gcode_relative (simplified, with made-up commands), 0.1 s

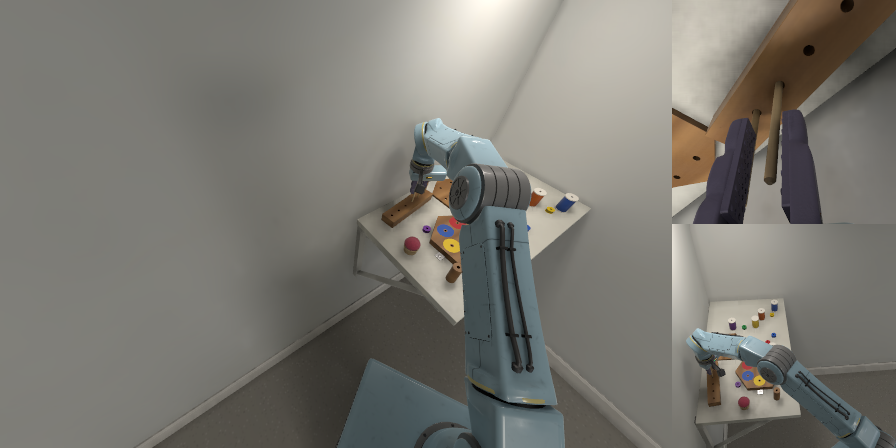R 698 261 84, 2 0 -100, -42 91 -1, 19. Base. Camera 10 218 656, 59 28 -76, 43 -90 0

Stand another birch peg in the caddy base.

G91 G1 X0.0 Y0.0 Z0.0 A0.0 B0.0 C0.0 S0.0
